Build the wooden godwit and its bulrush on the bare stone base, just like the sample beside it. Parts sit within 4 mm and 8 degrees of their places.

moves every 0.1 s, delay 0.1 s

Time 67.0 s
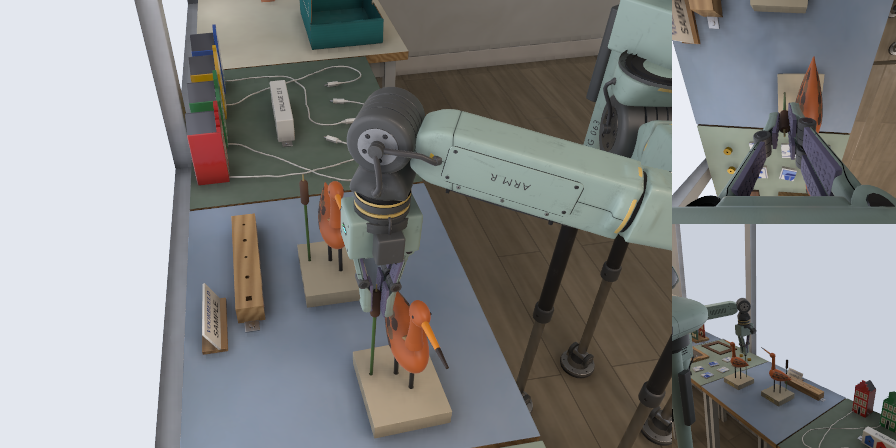C541 R506644386496600499598504520010e595600366

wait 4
R500500500500500500510
R500500500500500500504
hold
hold
R500500500500500500513
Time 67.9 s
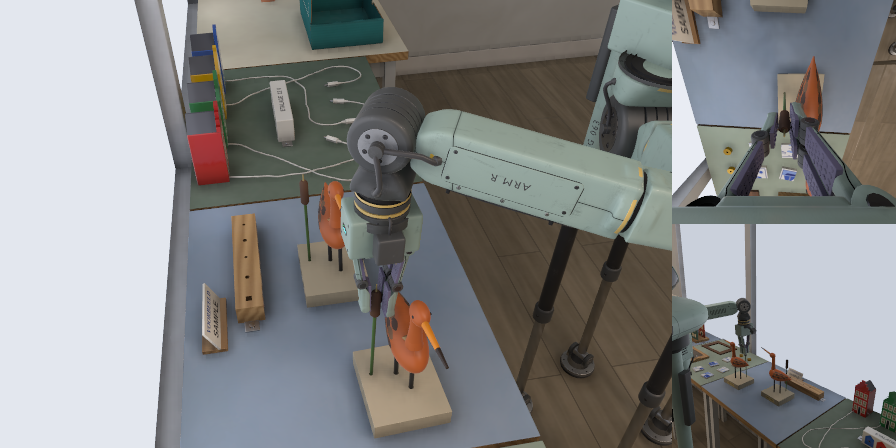C541 R506644386496600499598504520015e595600366

hold
hold
hold
hold
hold
R500498500
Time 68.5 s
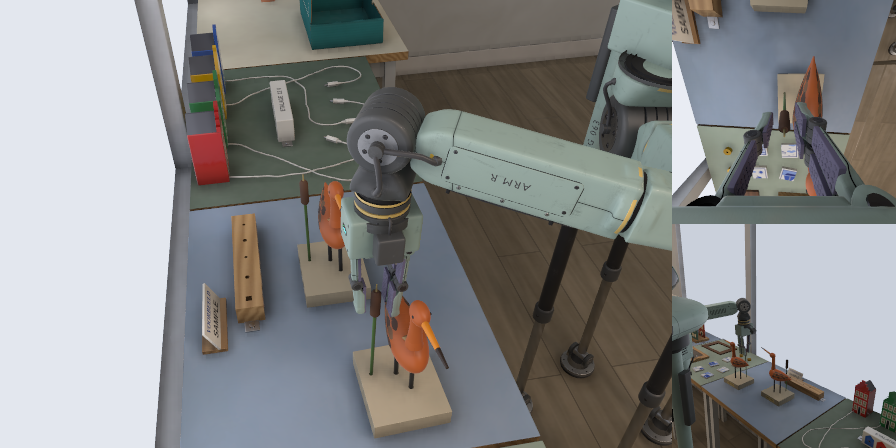C541 R506644386496600499598504520028e595600366

R500494500
R500489500
R501484501
R501481501
R501477500
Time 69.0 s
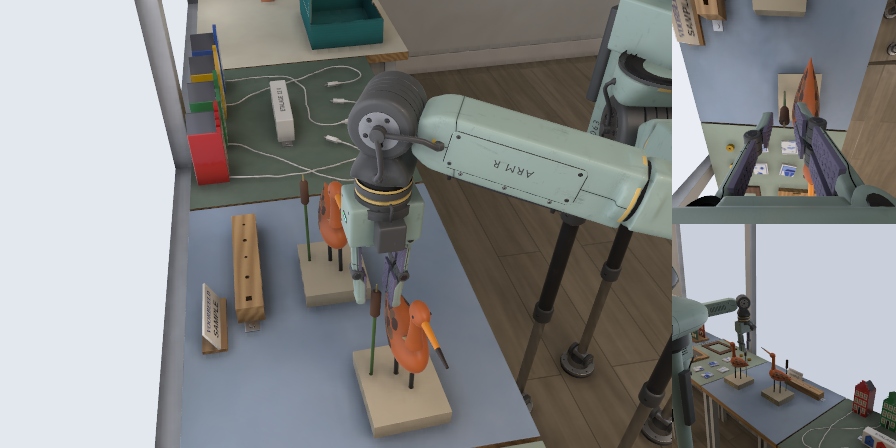C541 R506638386496600499598504520028e595598367

R501473500
R501470501
R501468500500500500532
R501468500
R501472500
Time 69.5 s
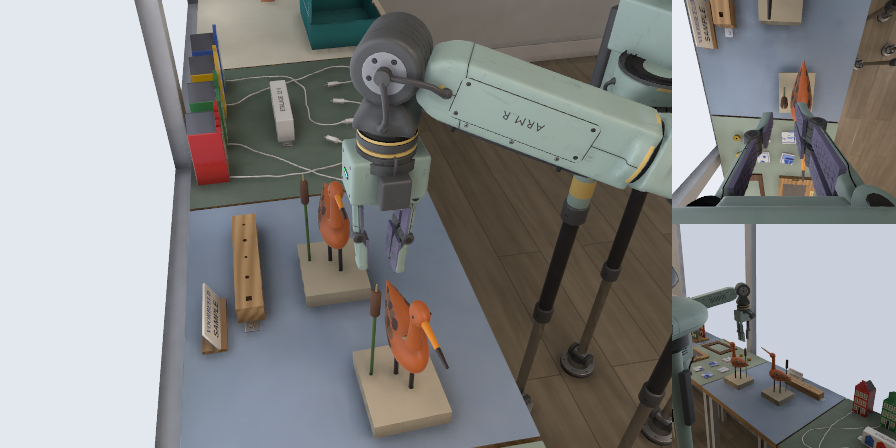C541 R507623386496600499598504520030e594591370

R500479501
R500488501
R500494500
R500497499
hold
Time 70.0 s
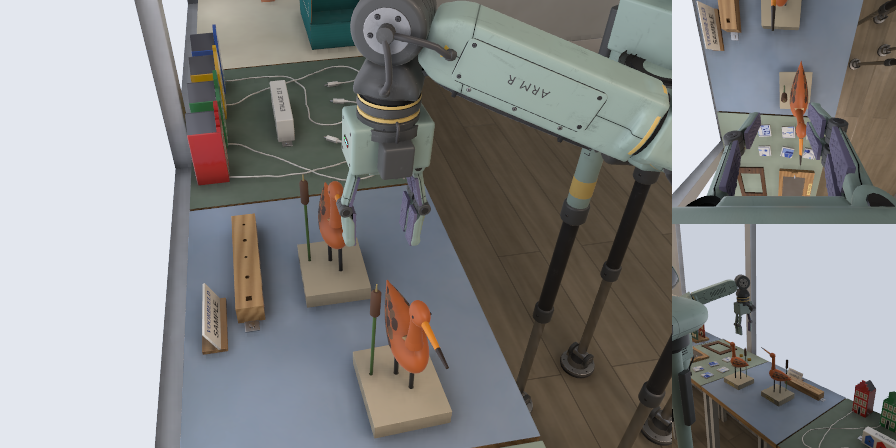C541 R507615386496600499598504520060e592586372

hold
R500500500
hold
hold
hold
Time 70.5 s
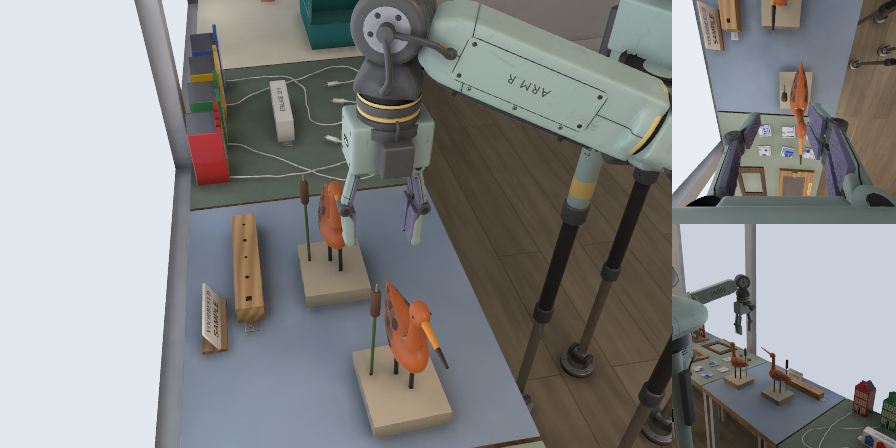C541 R507614386496600499598504520060e592586372

hold
hold
hold
hold
hold
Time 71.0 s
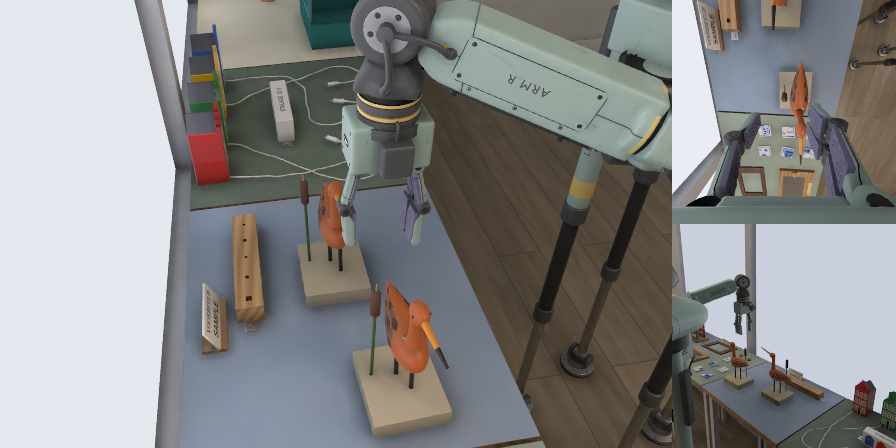C541 R507614386496600499598504520060e592586372

done
